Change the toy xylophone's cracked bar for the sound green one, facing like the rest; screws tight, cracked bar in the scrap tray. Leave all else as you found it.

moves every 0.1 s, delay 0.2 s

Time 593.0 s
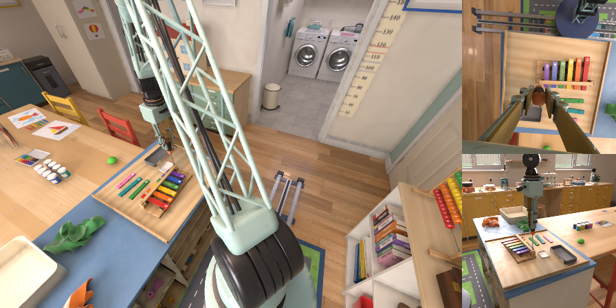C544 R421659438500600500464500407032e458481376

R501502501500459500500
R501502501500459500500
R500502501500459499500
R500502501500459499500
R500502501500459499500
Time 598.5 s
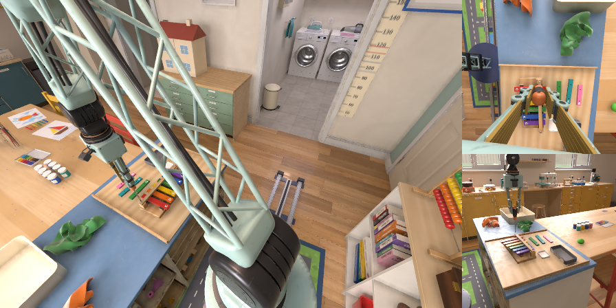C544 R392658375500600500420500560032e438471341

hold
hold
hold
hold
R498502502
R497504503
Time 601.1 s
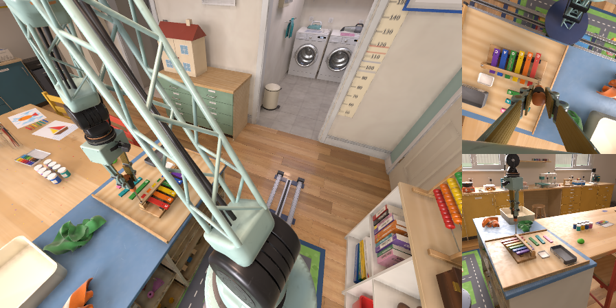C544 R392660376500600499488499401032e437472343

R501502501501459500500
R500502501501459499500
R500502501501459499500
R499502502501459499500
R500502501501459500500
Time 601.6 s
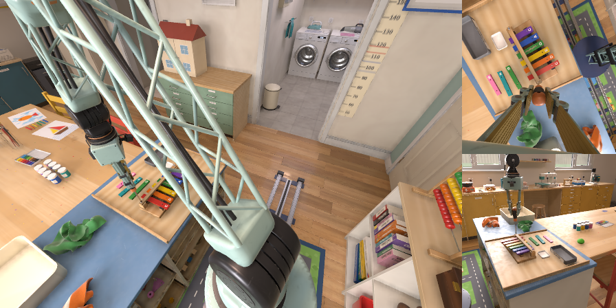C544 R393660377500600500555500417032e437472343

R500502501501459500500
R499502501501459500500
R499502501501459500500
R499502501501459500500
R499502500501459500500
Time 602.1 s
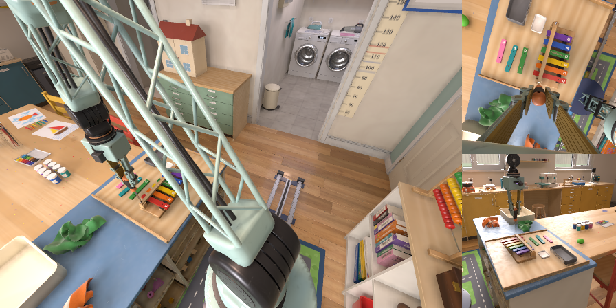C544 R392660377500600499599500487032e437472343

R498502500501459500500
R499502500501463500500
R500503500501470501500
R500503500500479500500
R499503500500487500500
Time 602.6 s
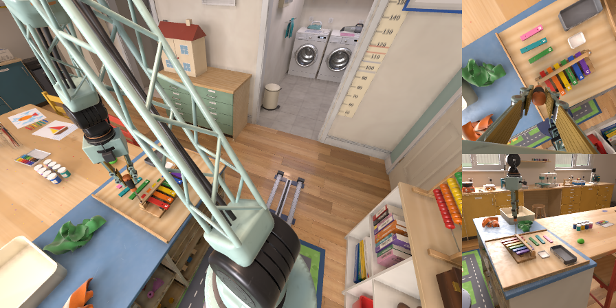C544 R392660377500600500584500554032e437472343

R500503500500493500500
hold
hold
R500500499
R500498499
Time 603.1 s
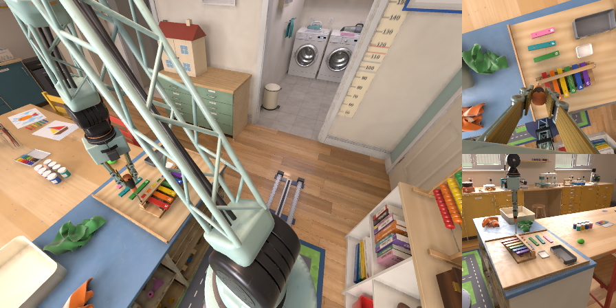C544 R392660377499600500577501564032e437472343

R500496500
R500495500500503500500
R501497500500518500500
R501499500500533500500
R501500500500539500500
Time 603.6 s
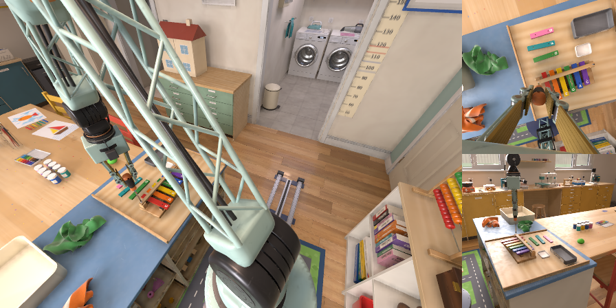C544 R392659377500600500584500555032e438471342

R502500500500540499500
R502500500500540499500
R501500499500539500500
R501500499500539500500
R502499499500539500500
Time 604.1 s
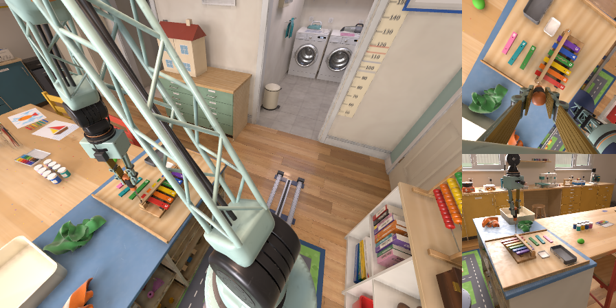C544 R393659377500600500598500482032e438471342

R502499499500539500500
R501500498500538500500
R500500498500539500500
R500500498500539500500
R500499498500539500500
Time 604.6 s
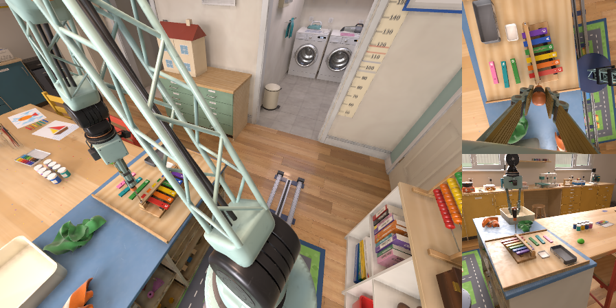C544 R393659376500600500566500425032e439471342

R500500499500539500500
R500500499499539500500
R500500498499538500500
R500500498500539500500
R499500498500539500500
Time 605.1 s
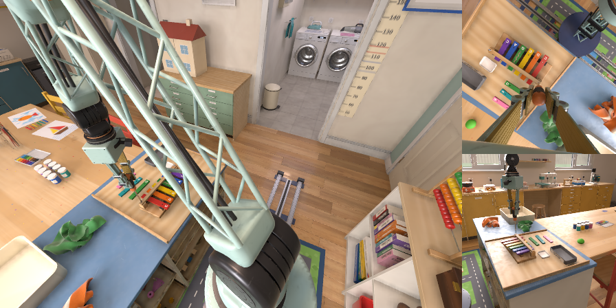C544 R393659376500600500496500400032e438471341

R499499499500539500500
R498499499500539500500
R498500499500538500500
R498500500500538500500
R499500500500539500500
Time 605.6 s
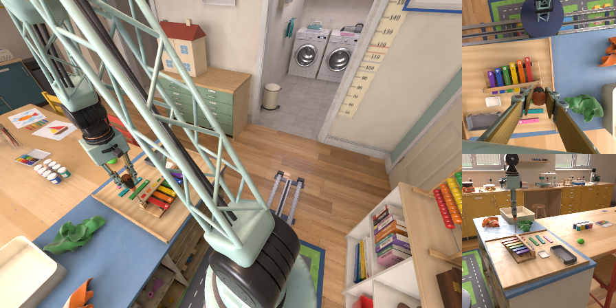C544 R393659375500600500424500435032e438471341

R499500500500539500500
R498500500500539501500
R498500500500539501500
R498499501500539500500
R498500501500539500500
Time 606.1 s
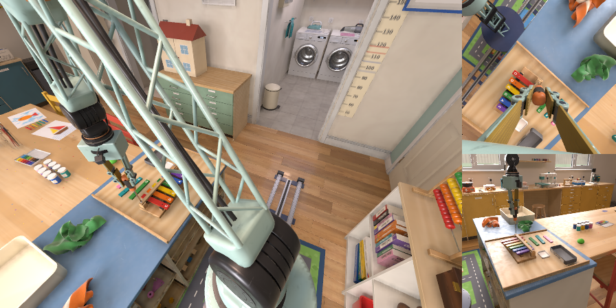C544 R392659375500600500400500504032e438471341

R499500501500539500500
R499500501500539500500
R499500501500536500500
R499500501500530500500
R500500501500523500500
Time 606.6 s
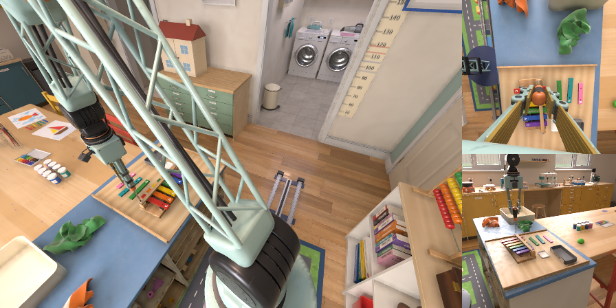C544 R391659375500600500425500566032e437471341

R500500501500515500500
R500500501500508500500
R500499500
R500499500500501500500
hold
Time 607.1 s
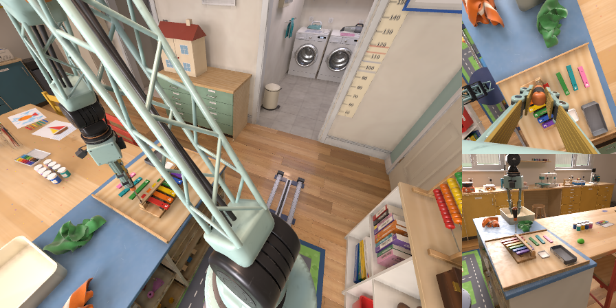C544 R391659376500600500449500586032e437471341

hold
R500501500
R499503500
R499505500
R500505500500498500500
R501503499500484501500
